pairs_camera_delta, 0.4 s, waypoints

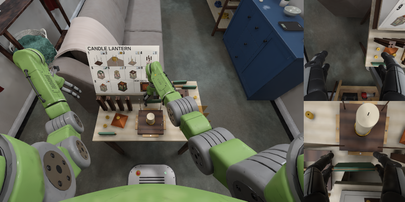R 16 7 893, 1 68 73, -100 6 -3, 98, tips 19 -59 149, 18 55 149, -18 64 148, -18 -64 148. L -480 -37 746, 0 50 86, 100 0 0, 126, tips 18 74 147, 18 -74 147, -18 -74 147, -18 74 147. Base. Camera 1674, 0 -50 -87

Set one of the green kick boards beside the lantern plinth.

R: position x=+9 y=-63 z=-125 rotation rx=-0.2 ry=-12.5 rz=-22.2 grip=+1 thumb thumb_x=+0 thumb_y=+0 thumb_z=+0 index index_x=+0 index_y=+0 index_z=+0 middle middle_x=+0 middle_y=-9 middle_z=+2 ring ring_x=+0 ring_y=+9 ring_z=+2 | L: position x=+0 y=+0 z=+0 rotation rx=+0.1 ry=-0.1 rz=+0.0 | base forward=+0 left=+0 turn_left=+0.0
